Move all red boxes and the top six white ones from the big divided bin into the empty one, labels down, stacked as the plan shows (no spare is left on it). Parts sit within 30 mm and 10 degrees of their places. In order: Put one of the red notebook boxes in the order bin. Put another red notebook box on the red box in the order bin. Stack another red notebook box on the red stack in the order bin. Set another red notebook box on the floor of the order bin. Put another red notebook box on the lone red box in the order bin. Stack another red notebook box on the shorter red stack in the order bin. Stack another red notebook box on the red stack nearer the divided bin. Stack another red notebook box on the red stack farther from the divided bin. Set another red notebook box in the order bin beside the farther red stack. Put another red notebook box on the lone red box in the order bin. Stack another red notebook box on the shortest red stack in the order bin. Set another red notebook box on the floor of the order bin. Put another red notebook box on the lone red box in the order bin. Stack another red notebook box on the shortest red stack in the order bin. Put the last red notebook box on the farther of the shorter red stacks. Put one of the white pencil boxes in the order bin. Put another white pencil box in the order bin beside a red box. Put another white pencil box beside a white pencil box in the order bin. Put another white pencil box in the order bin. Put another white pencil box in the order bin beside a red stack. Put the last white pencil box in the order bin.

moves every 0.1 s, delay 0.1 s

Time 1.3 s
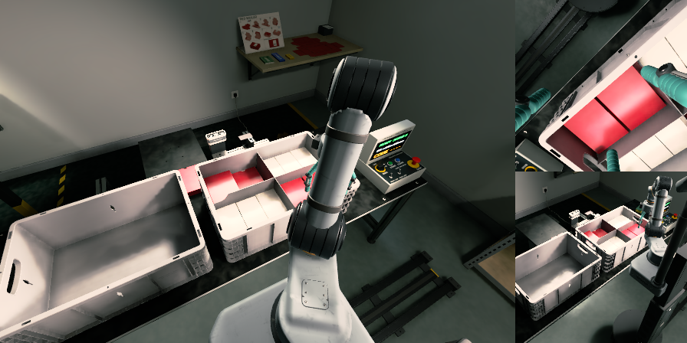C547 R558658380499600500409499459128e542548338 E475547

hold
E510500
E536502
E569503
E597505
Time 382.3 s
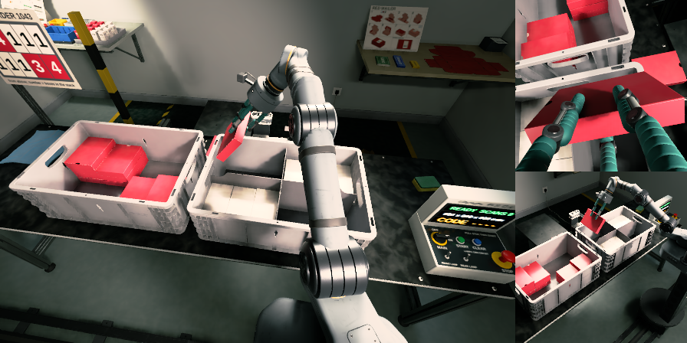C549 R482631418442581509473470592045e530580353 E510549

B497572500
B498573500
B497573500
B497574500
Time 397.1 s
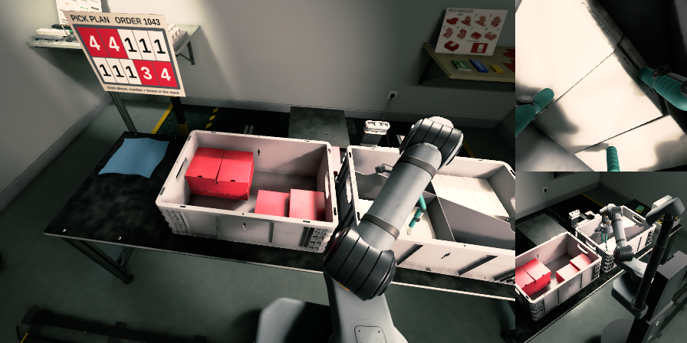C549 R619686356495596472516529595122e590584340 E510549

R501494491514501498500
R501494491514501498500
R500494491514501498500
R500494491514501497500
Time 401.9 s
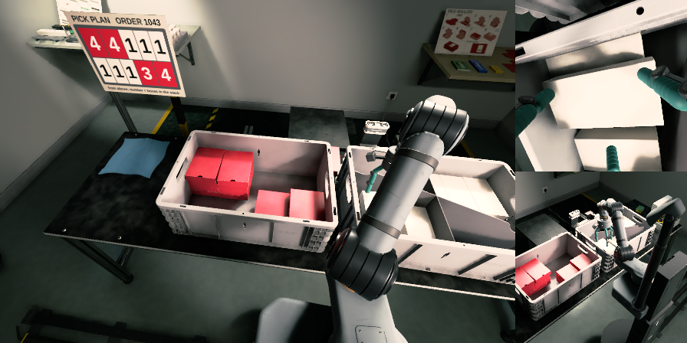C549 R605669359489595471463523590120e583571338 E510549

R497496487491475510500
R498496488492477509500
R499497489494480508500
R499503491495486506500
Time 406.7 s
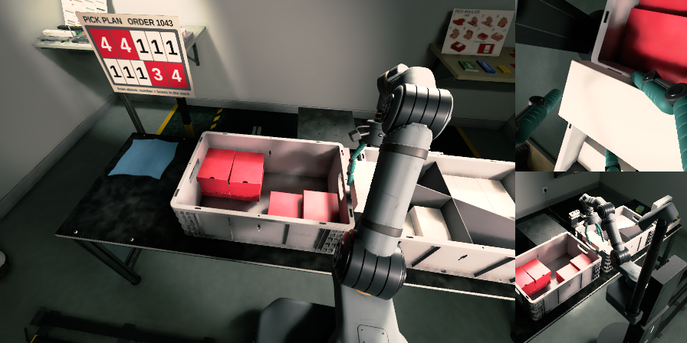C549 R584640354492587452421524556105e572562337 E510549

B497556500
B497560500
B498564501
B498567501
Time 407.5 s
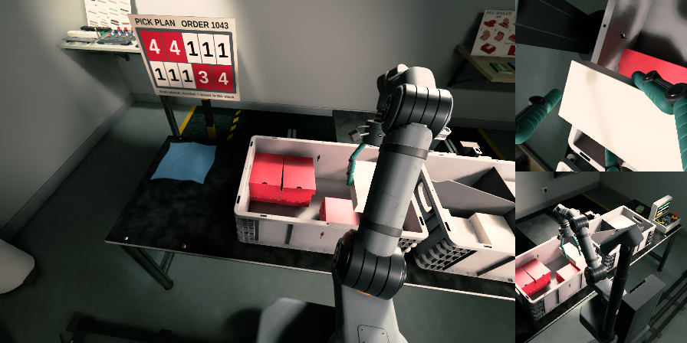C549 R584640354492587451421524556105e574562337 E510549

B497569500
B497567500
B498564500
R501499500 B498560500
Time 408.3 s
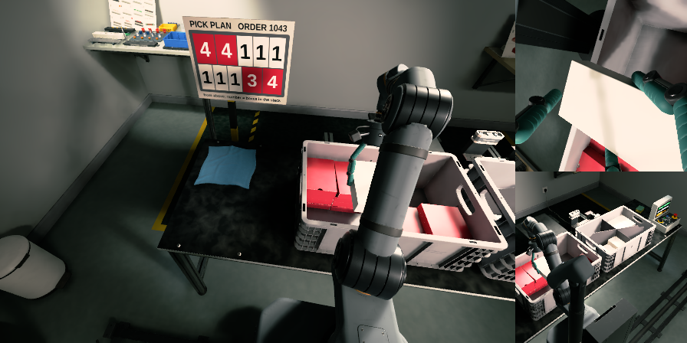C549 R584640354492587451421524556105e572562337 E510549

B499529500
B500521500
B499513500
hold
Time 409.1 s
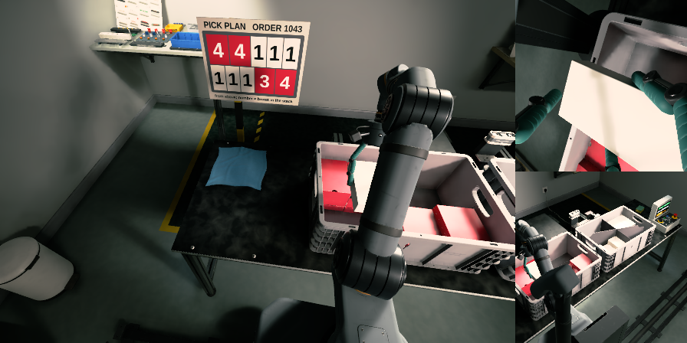C549 R584641354492587451421524556105e570562337 E510549

hold
hold
hold
R500514499
R500529498
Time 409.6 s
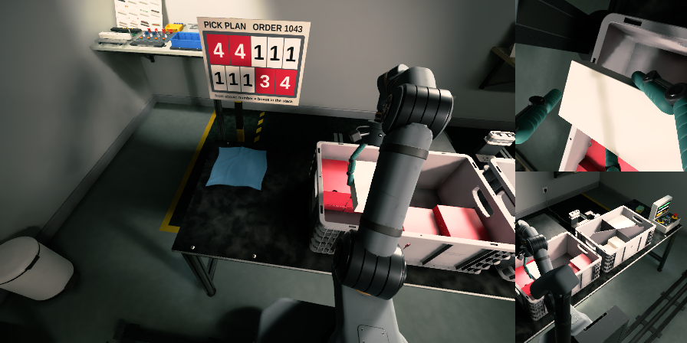C549 R584640354492587451421524556105e570562337 E510549

R499541497499500500500
R499546497
R499549496
R498549496
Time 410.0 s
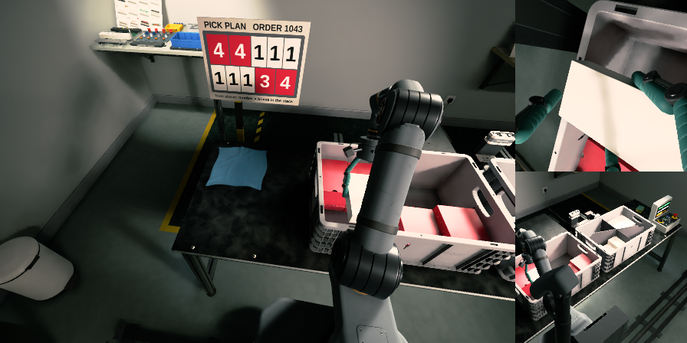C549 R583657353492586449421525555105e571567341 E510549

R498549497
R499548500
R500546501
R500543501
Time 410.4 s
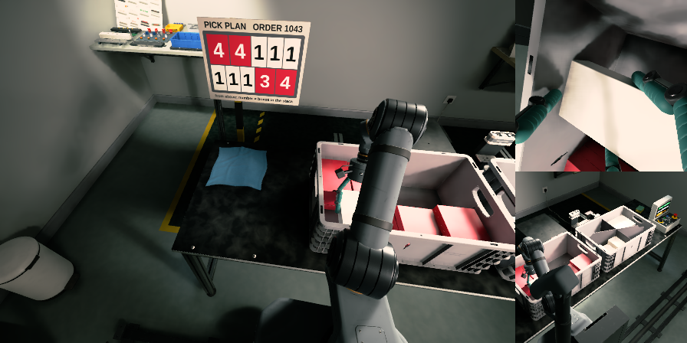C549 R583679352492586449421525556105e572577348 E510549

R499534500
R499524500
R499518501
R500516501501501500500
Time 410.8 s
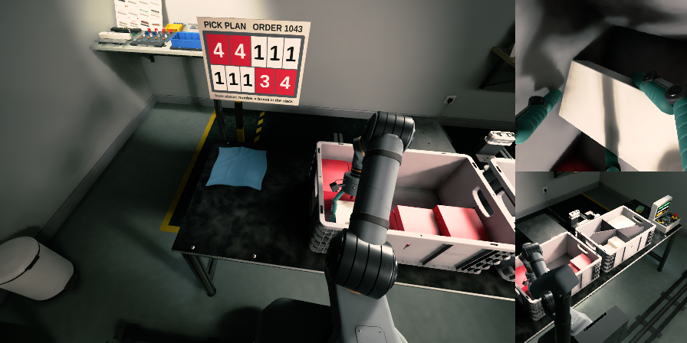C549 R583695352492586450421525555105e574587352 E510549

R500516500
R500515500
R500515500
R499514500
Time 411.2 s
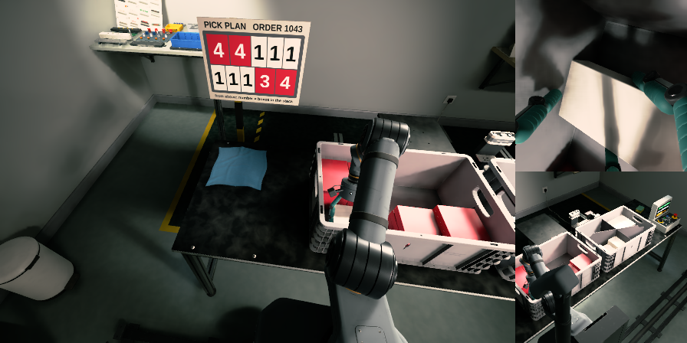C549 R583702352492586450421525556105e575593354 E510549

R500508500
hold
R500500500
hold
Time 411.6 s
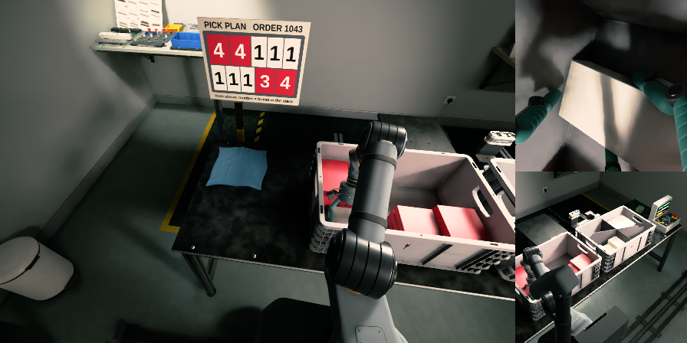C549 R583706352492587451421524557105e575595355 E510549

R500501499499500500511
hold
hold
hold
R500499499499500501500
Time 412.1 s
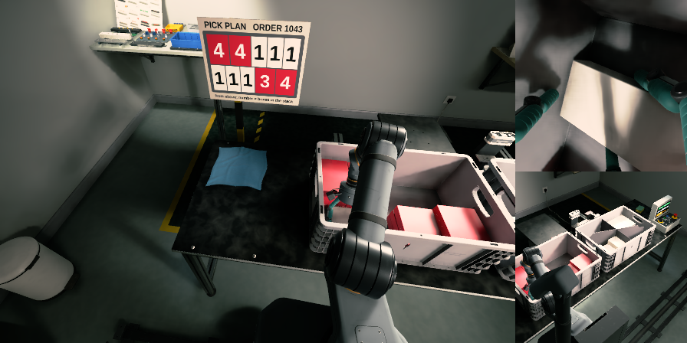C549 R583706352492587452421524557115e575595355 E510549

R501494499499500507500
R503488500501500512500
R505488500502500515500
R505491499502500516500
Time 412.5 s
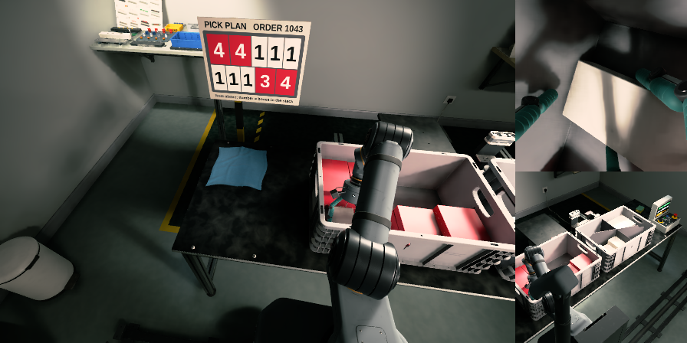C549 R583704352484586452419517557116e579595353 E510549

R504493499502500516500
R504494499502500514500
R503496500501500509500
hold
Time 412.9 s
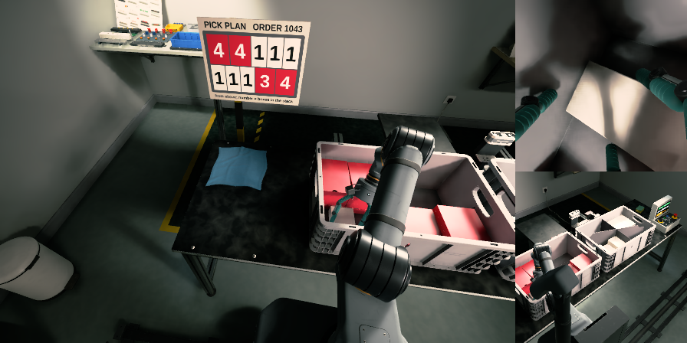C549 R585700352466582455417497556116e590597350 E510549

hold
R498503505500500500460
R497505510500500500460
R495504509500500500460
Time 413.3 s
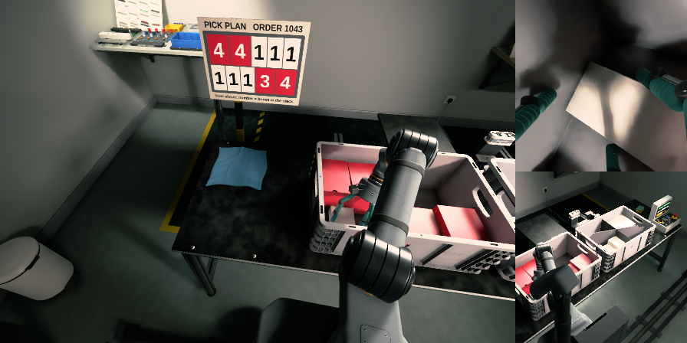C549 R585700353463581455418494556115e592599350 E510549

R493502505500501500460
R489501502500501500464
R487500501
R485499502
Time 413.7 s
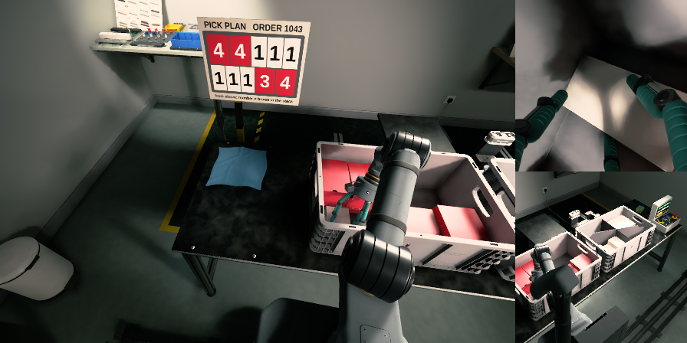C549 R582701355463581455418494557086e590601352 E510549

R483500502
R483500502
R484500502
R488500501
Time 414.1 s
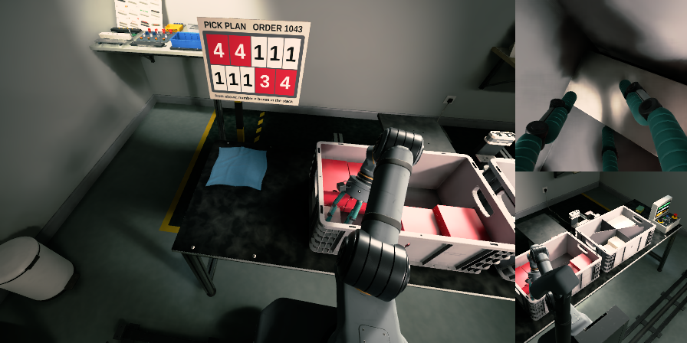C549 R575701356463581455418494557068e585599353 E510549

R493500501
R496500501
R497500501
R501500500
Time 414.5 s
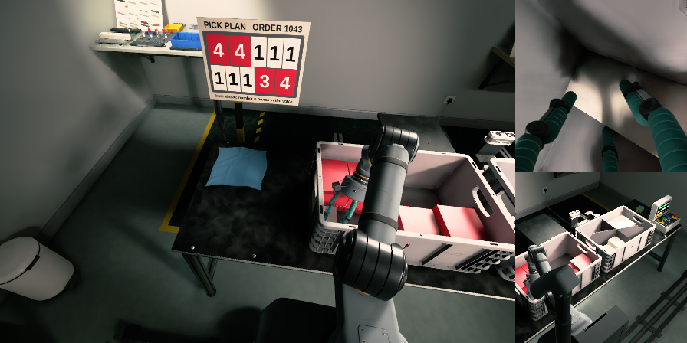C549 R572701357464581455418495557068e582598354 E510549

R505497500
R507484501
R508469502
R508457503500499497500
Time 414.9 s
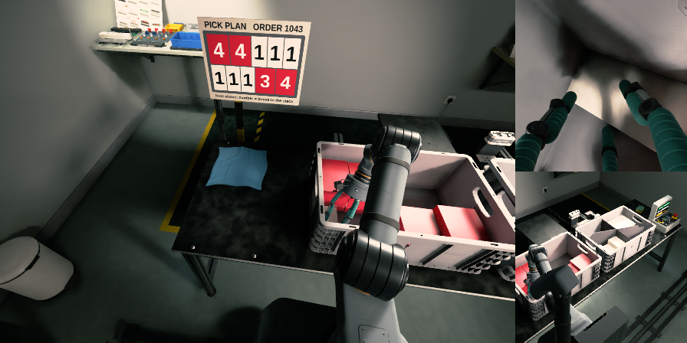C549 R574699357463581455418494557068e584597353 E510549

R508451505499499493500
R507447507498500490500
R508447507497500488500
R509447507497500488500
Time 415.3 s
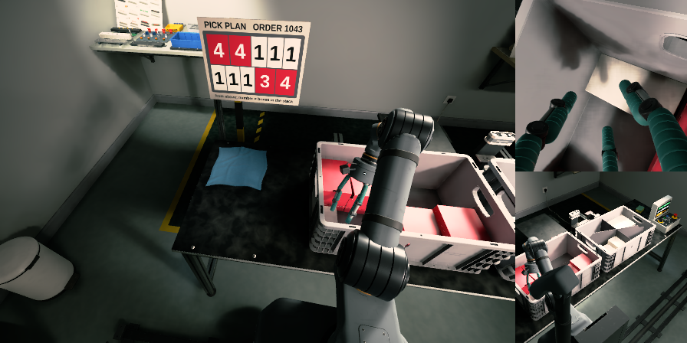C549 R577678359471584455418502557068e580582349 E510549

R508447507497500488500
R508450507497503487500
R507456506498507486500
R506472504500512488500
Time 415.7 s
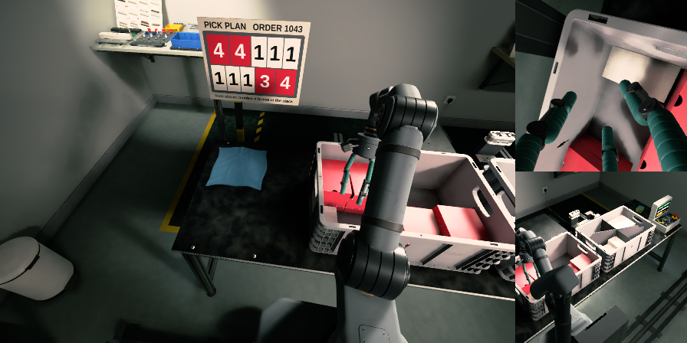C549 R581656362486587453421518558068e573571345 E510549

R504487503501515491500
R503496502502517493500
R503498502503517493500
R502498502504517493500
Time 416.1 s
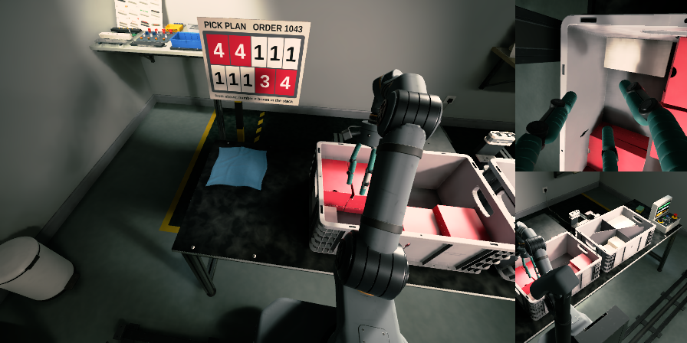C549 R583648363489590457438528573068e572567342 E510549

R502497502504517493500
R503497502504517493500
R503498502504517493500
R503498502504517493500e492494493
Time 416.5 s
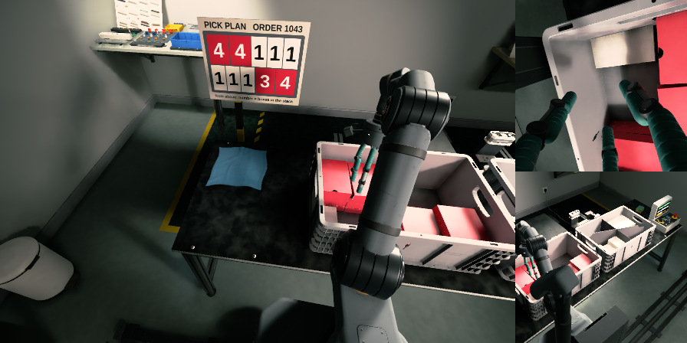C549 R584647364489593465462529588068e571563338 E510549

R503497502503516493500
R502497503503516493500
R503497502504517493500
R503497502504516493500
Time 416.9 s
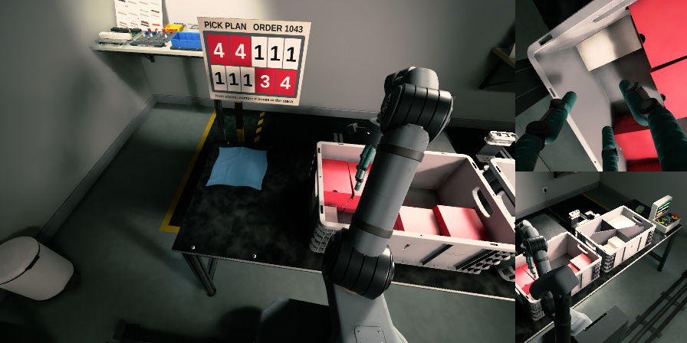C549 R585646365491595472489527596068e568561335 E510549

R502498502503515493500
R501499502503512494500
R502499501502509496500
R502498500501505498500
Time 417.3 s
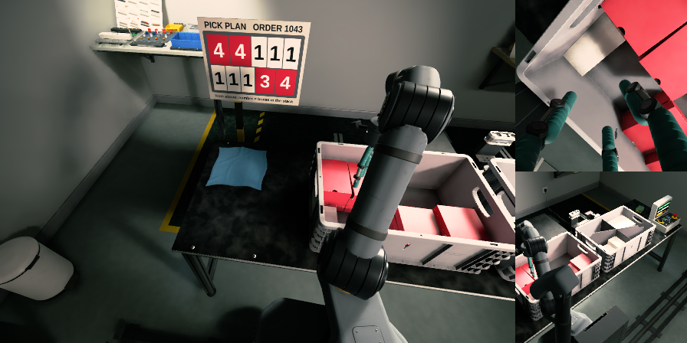C549 R586645366494597478513522597068e565558331 E510549

R501499500
hold
hold
hold
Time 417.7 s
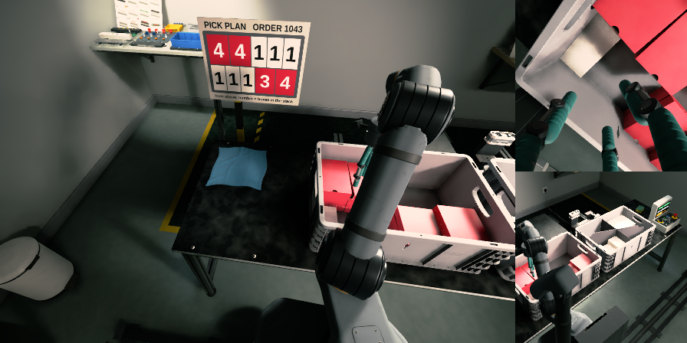C549 R586645366495598480518521596068e564558331 E510549

B500496500
B501490500
B501483500
B500476500
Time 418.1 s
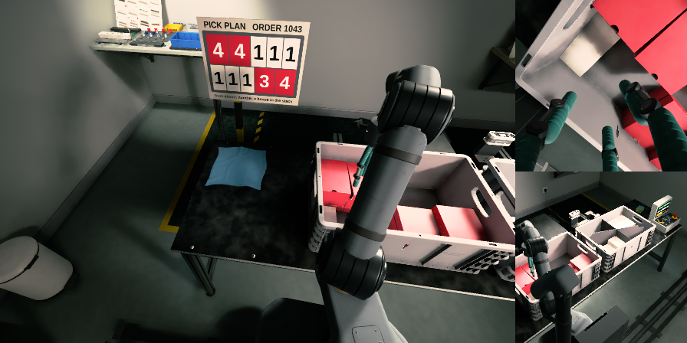C549 R587644366496598480517521596068e565558331 E510549

B501469500
B502462500
B501456500
B501451500
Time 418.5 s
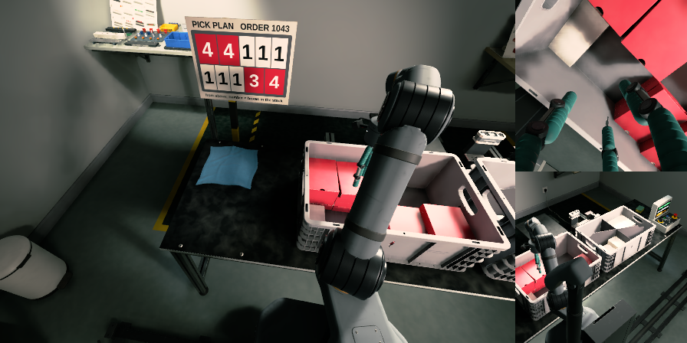C549 R587645366496598480517521596068e565558331 E510549

B502447501
B503442501
B502438500
B502434500
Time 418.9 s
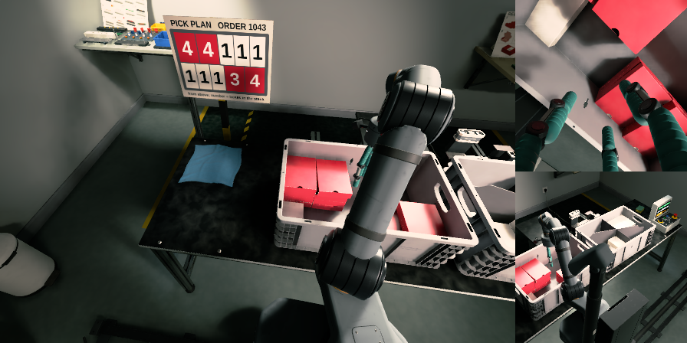C549 R587645366495598480517521596068e565558331 E510549

B502431500
B502429500
B503428500
B503428501
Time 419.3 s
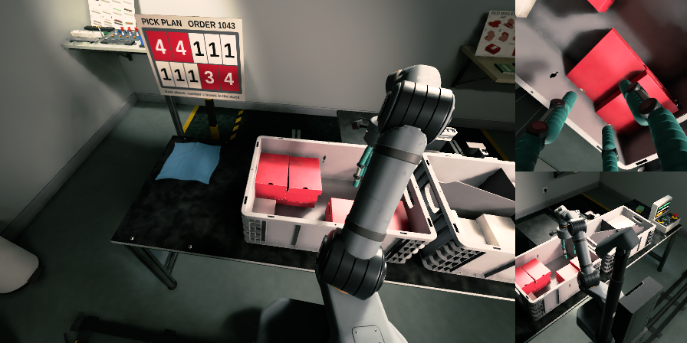C549 R586645366495598480517521596068e564558331 E510549

B502427501
B502428500
B502429500
B502432500
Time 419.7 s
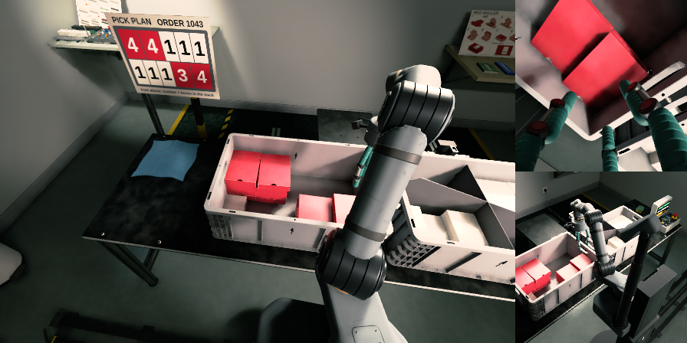C549 R586645366495598480517521596068e564558331 E510549

B502434500
B502438500
B502442501
B502446501
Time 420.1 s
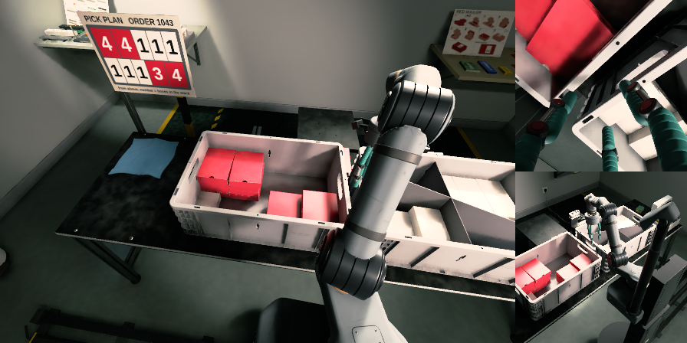C549 R586645366495598480517521596068e564558331 E510549

B501451500
B501457500
B502463500
B501469500
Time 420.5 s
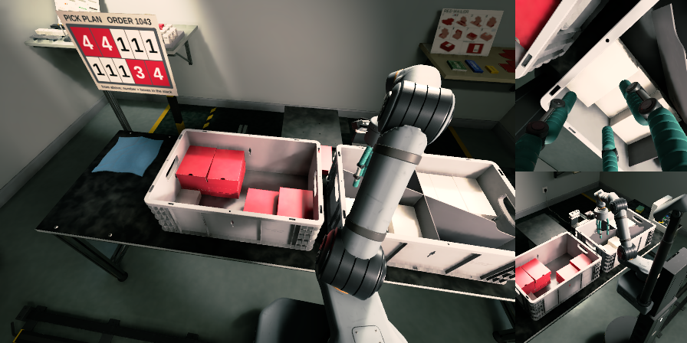C549 R586645366495598480517521596068e564558331 E510549

B500476500
B500483500
B501490500
hold
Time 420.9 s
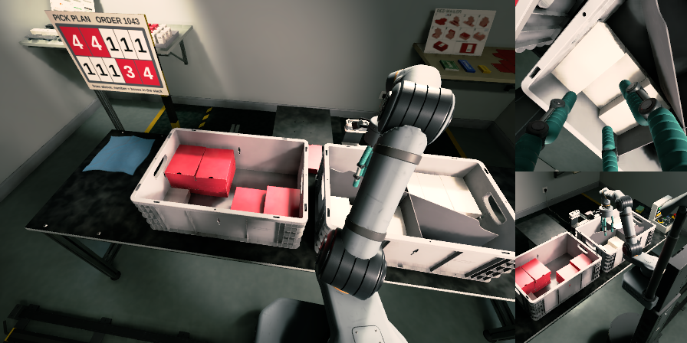C549 R586645366495598480517521596068e564558331 E510549

hold
hold
hold
hold
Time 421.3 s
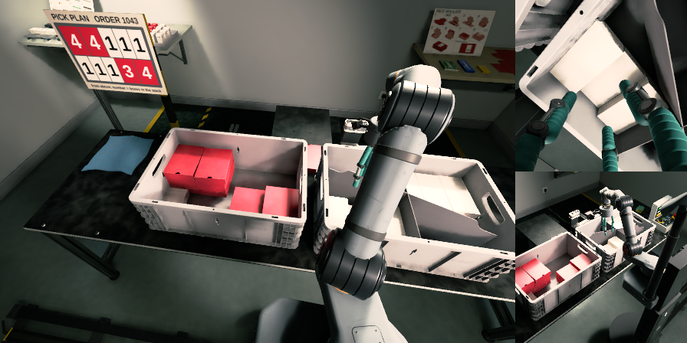C549 R586645366495598479517521596068e564558331 E510549

hold
hold
R497514501499500500520
R494530504498500500500
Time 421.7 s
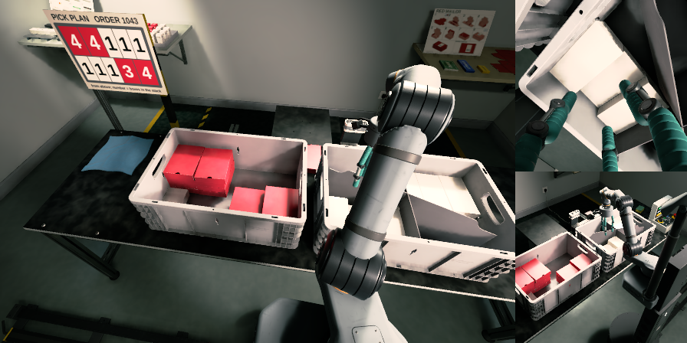C549 R586645366495598479517521596068e564558331 E510549

R491542506497500501500
R490546506497501501500
R490545505498501500500
R491541505498500500500
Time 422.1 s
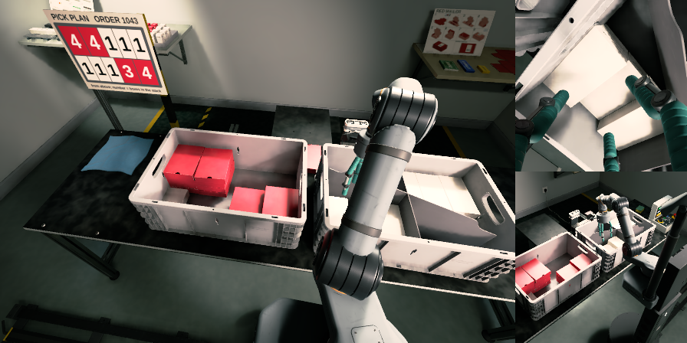C549 R583661368494597475518526595088e565565338 E510549

R494535504497500500500
R498529504497500501500
R500525503497500501500
R500522502497500501500
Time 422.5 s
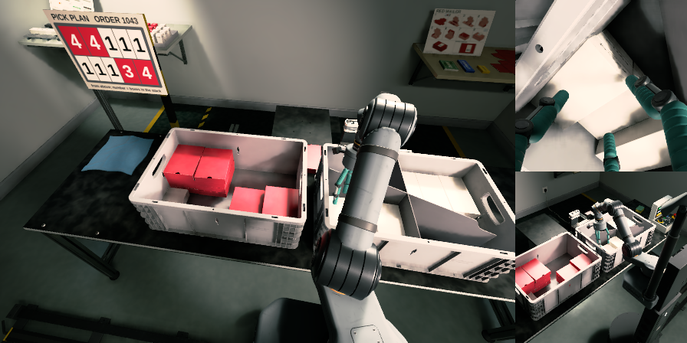C549 R581676370493595470518531593088e566575346 E510549

R499514498498500500500
R499507493
R498502489
R498500489
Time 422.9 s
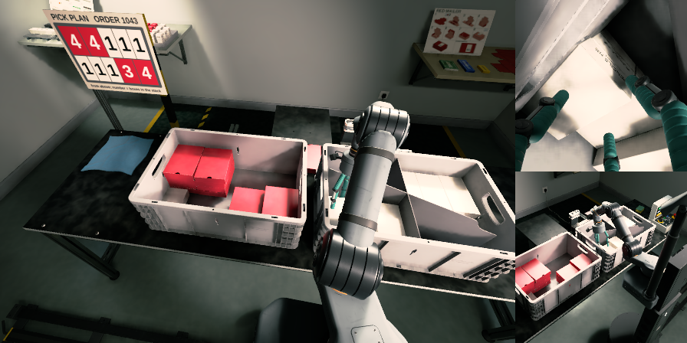C549 R580683369493594466518535592088e567580349 E510549

R499499491
R501497492498502500500
R506496493498506501500
R511496492498511501500
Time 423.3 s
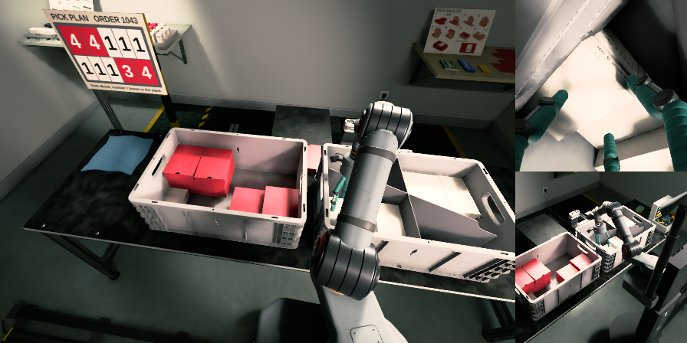C549 R580683367493595468518533593089e566578347 E510549

R516498491498515501500
R518499490498517501500
R517500489498517501500
R514501490498514500500
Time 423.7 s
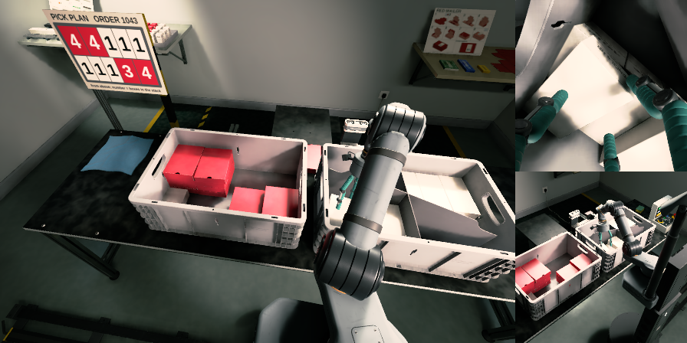C549 R587682366487595470535533588089e573579345 E510549

R507501492498509500500
hold
R498499495498501501500
hold
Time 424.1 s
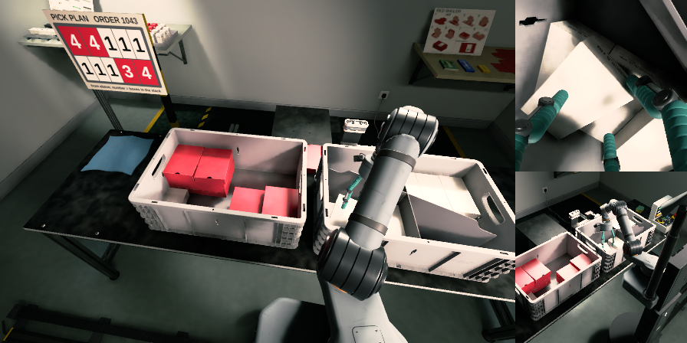C549 R591683365483595472547533582089e578579344 E510549

hold
R498485497498498502531
R498473499499495503500
R494479496500487507500
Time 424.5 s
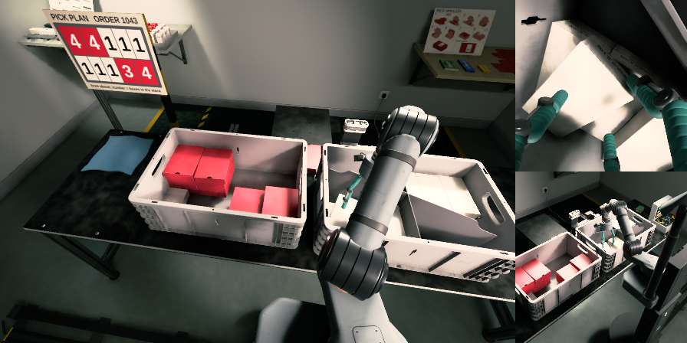C549 R591681364482594471545534582093e578579344 E510549

R490493493501479511500
R488501491501475512500
R487502490501474513500
R486501489502474513500
